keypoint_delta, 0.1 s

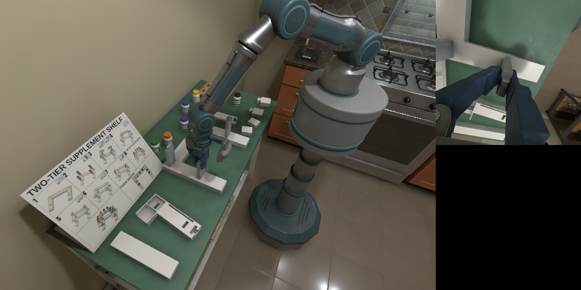R -34 734 589, 0 100 0, 90 0 -43, 15. Base. Camera 844, 3 72 69, 100 -4 0

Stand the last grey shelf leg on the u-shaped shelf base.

R500503501490500504510500495
